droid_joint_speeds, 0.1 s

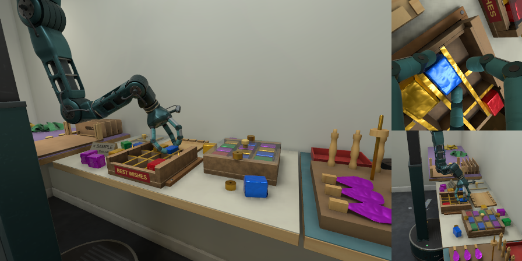R joints 75 7 108 29 -95 76, 224 -410 70, -2 -52 -85, -88 -39 26, 53, tips 0 -40 152, 20 12 148, -35 20 152. Torso joints 708. Base. Camera -318 -777 261, 87 44 -21, 44 -90 -4

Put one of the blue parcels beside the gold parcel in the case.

[0.00, 0.00, 0.00, 0.00, 0.00, 0.00, 0.54, 0.000, 0.000, 0.000, 0.015, 0.009, 0.013, 0.000, 0.000, 0.000, 0.000, 0.000, 0.000, 0.00]
